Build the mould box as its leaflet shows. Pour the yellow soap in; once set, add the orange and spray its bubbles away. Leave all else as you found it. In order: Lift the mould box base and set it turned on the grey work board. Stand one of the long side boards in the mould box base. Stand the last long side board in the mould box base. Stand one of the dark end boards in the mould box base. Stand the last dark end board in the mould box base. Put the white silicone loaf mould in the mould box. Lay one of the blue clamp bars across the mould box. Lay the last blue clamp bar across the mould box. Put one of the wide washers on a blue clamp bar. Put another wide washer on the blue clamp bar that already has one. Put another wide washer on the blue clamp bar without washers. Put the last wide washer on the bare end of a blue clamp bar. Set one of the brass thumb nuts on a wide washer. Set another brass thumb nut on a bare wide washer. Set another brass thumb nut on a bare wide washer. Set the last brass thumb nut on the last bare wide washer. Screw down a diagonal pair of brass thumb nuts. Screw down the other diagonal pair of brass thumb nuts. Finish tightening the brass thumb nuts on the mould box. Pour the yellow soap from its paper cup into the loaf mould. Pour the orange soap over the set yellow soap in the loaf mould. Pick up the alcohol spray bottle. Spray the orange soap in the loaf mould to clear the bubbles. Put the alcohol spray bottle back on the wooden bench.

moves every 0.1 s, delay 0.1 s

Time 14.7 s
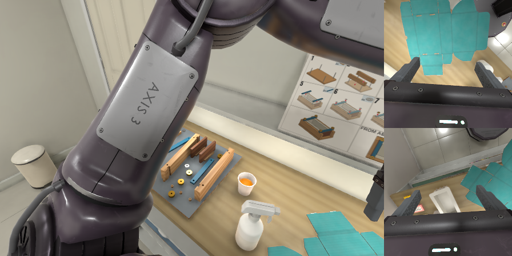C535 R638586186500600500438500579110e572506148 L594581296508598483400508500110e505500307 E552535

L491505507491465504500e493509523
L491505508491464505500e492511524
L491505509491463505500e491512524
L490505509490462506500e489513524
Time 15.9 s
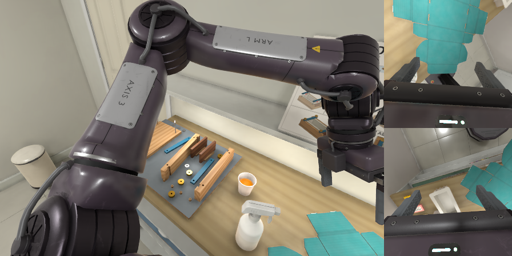C536 R638586185500600500438500579110e572506147 L581589309525591468520463409110e486517337 E552535

L483506517488461510500
L483506516488461510500
R499499500 L482506516488462510500
L482507517489463509500
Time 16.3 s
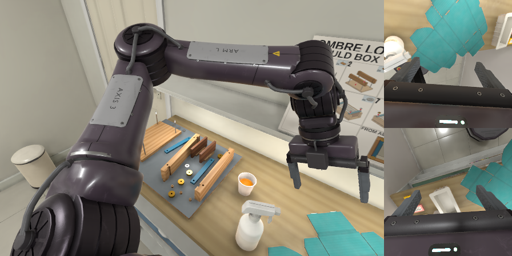C536 R638586185500600500438500579110e573506147 L575591316531590468572456446110e476526344 E552535

L481507517489463509500
L480506516489465509500
L481506516489466508500
L481507516490467507500
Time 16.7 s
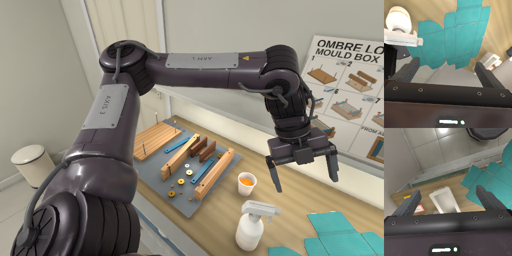C536 R638586185500600500438500579110e573506147 L567595324536589472593463502110e466533348 E552535

L481506515491468507500
L481506514491470507500
L481506513491472506500
L482505513492474505500e486515501
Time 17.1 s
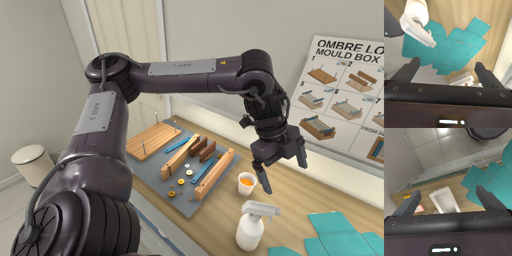C536 R638586185500600500438500579110e573506147 L560598331539589477583477551110e457539349 E552535

L483505512493476505500
L484505511494478504500
L485504509495480503500
L486504508495482503500
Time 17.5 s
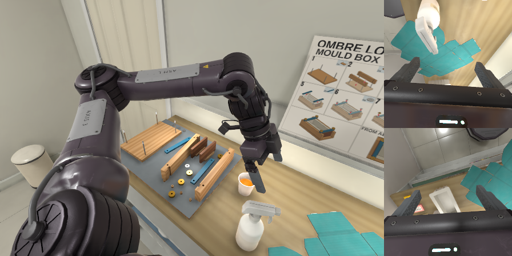C536 R638586185500600500438500579110e573506147 L552600337540590482559489580110e450544348 E552535

L488503507496484503500
L490503506496487503500
L491502505497490502500
L493501504498492501500
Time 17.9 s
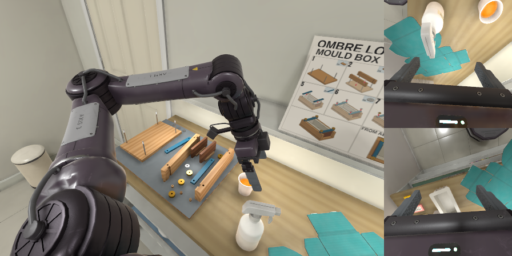C536 R638586185500600500438500579110e573506147 L548602340540591486538498593110e446547348 E552535

L495500502499494501500
L496500500
L498500500500499500500
hold
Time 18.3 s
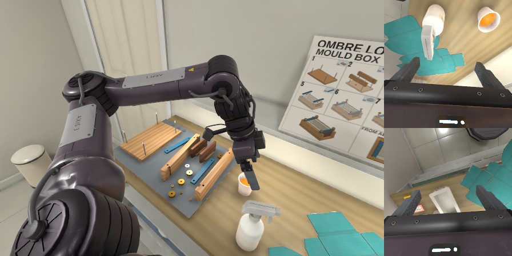C536 R638586185500600500438500579110e573506147 L545603341540591488529500596110e444547347 E552535

hold
L499499499
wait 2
L498499499
L498498499
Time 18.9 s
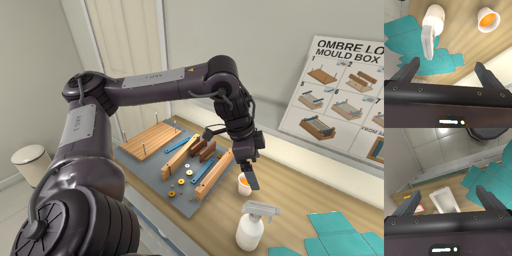C536 R638586185500600500438500579110e573506147 L545603341540591488529500596110e444547347 E552535

hold
hold
L499500499
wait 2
R498500498
R498500496501501500500
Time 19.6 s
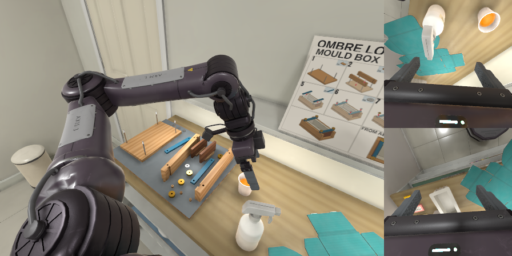C536 R638586185500600500438500579110e573506147 L545602341540591488529500596110e444547347 E552535

R499501494502501499500
R499502492503501499500
R498503491504501500500
R497505491505502500500
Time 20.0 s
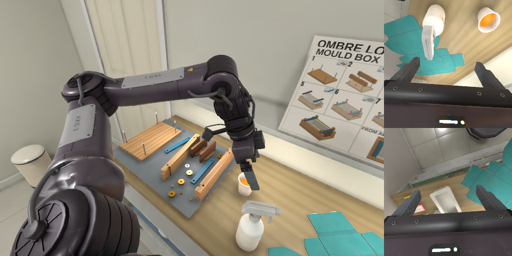C536 R638587183500600503439498579110e572507144 L545602341540591488529500596110e444547347 E552535

R497507490505502500500
R496509491506501500500e497517482
R495511493507501500500e497521480
R495514495507500500500e497522481
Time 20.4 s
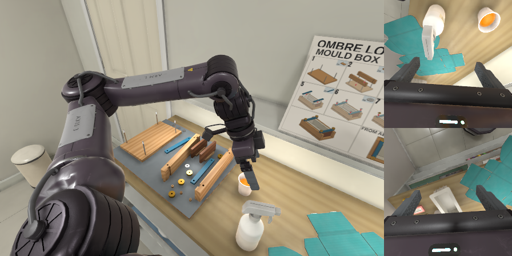C536 R637590179501599511441491580110e570513137 L545602341540591488529500596110e444547347 E552535

R495515498508499500500e499523483
R494517503508499500500e500526483
R493518508509498500500e502529485
R493519513509496501500e504530487
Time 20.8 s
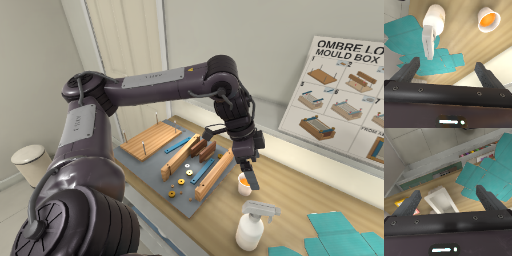C536 R636597179500597523441482578110e568524129 L545602341540591488529500596110e444547347 E552535

R493519518509495501500e507531490
R493518524509494500500e509532493
R493516530509492499500e512531497
R492514533508490499500e515531500
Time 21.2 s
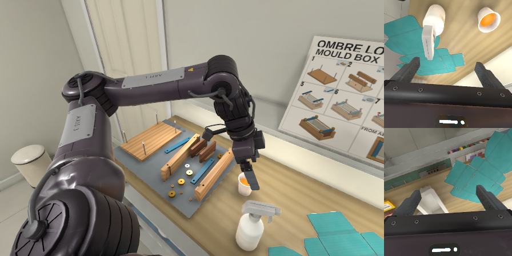C536 R633606187497593537435470570110e570537124 L545602341540591488529500596110e444547348 E552535

R491511537507489498500e517529503
R491508540507489497500e518527507
R491505541506488497500e520523508
R490502541505487496500e522520513
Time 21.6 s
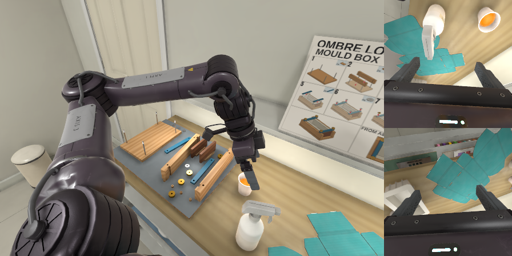C536 R630611203493588546424465555110e576549125 L545602341540591488529500596110e444547347 E552535

R490499540504486495500e523515515
R489496539504486494500e522511516
R489495537503486494500e521507517
R489493534501487493500e521504518
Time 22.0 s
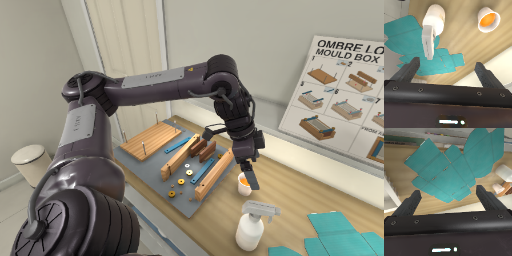C536 R626612221489586550412468535110e585556130 L545602341540591488529500596110e444547347 E552535

R491492531501488492500e519500518 Le502498500
R491492527500488492500e516497517
R492491523499489492500e515494517
R493491520499490492500e513492516
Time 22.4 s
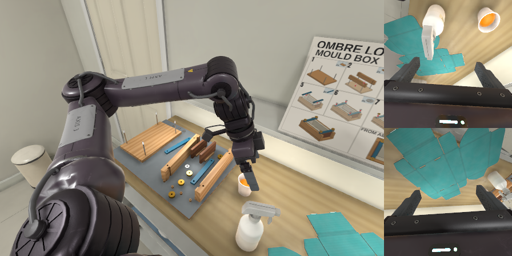C536 R622610235489587549404478517110e593557138 L545603341540591488529500596110e444548347 E552535

R494492517499491492500e511492515
R495492513499492493500e509491514
R496493510498493494500e508489511
R497494508498494494500e507490511
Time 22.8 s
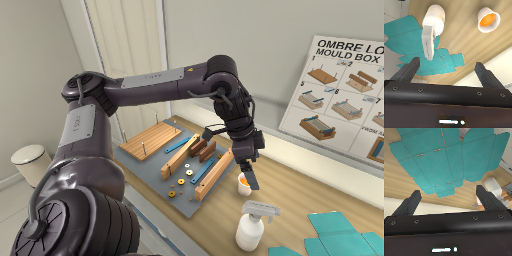C536 R620605243492589545401490503110e598553143 L545602341540591488529500596110e444548347 E552535

R497494507499496495500e505492509
R498495505499497496500
R499497503499497497500
R499498501500498498500
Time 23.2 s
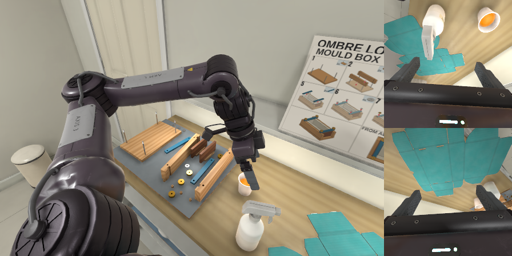C536 R620603247496590543400498496110e600549147 L545602341540591488529500596110e444548347 E552535

hold
hold
hold
hold
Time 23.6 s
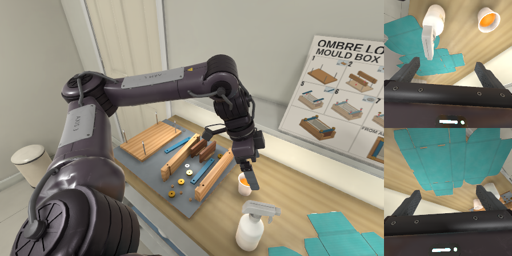C536 R619603247497591542400499494110e600549147 L545602341540591488529500596110e444548347 E552535

hold
R498499499
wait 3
E489496
E464487
E431474
E399462
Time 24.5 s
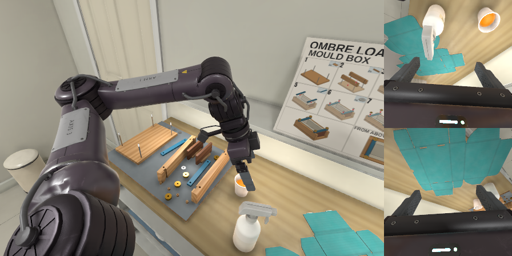C535 R618603253495590542401499489110e604549152 L540603343540591490524500597110e438548344 E549534

E379454
E374452
E384457
E410466
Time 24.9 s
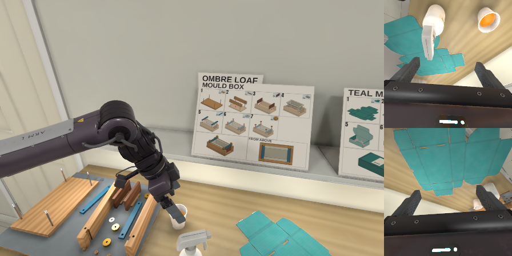C524 R595607304476590535417499445110e628553207 L483606348541591510477500597110e393552302 E521524

E445480
hold
hold
hold
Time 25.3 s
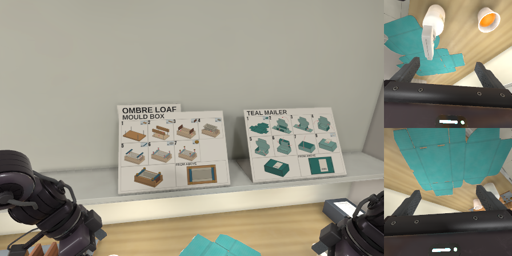C518 R567609329466590526438499422110e629555248 L448609337536591521448500585110e375554265 E503517

hold
hold
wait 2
B500503500
B500508501
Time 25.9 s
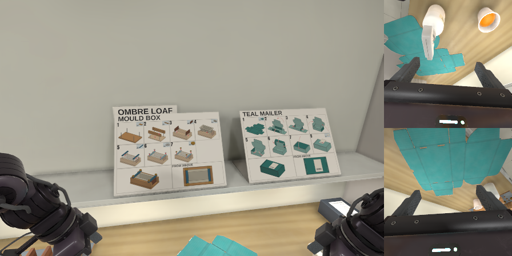C517 R566609329466590526438499421110e628555249 L447609336535591522447500585110e375554264 E503517

B499513503
B498519504
B498524504
B498530505
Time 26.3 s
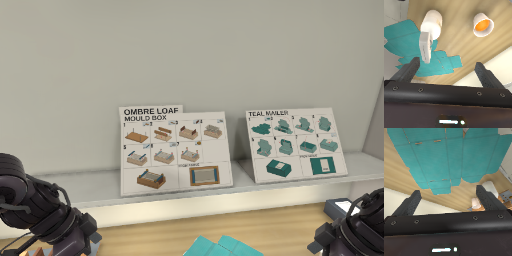C518 R566609329466590526438499421110e629555249 L446609336535591522447500585110e375554264 E503517

B498534506
B498539507
B497543507
B496547508
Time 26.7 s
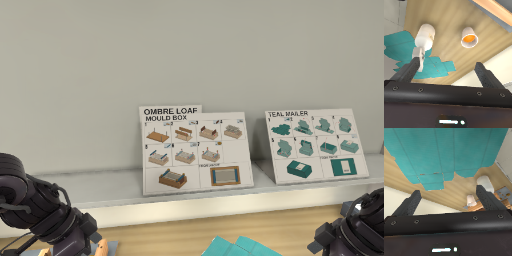C517 R566609330466590526438499421110e630555248 L446609336535591522447500585110e377554264 E503517

B496550509
B496553510
B496557510
B496560510
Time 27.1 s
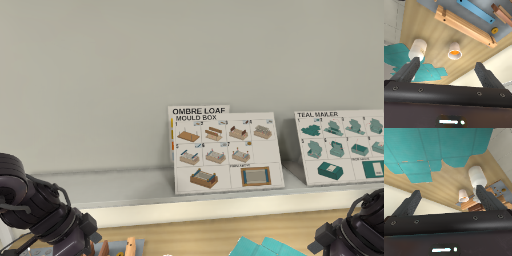C517 R566609329466590526438499421110e631555248 L447609336535591522447500585110e378554265 E503517

B496562511
B496564511
R499499498 B496565511
B495566511
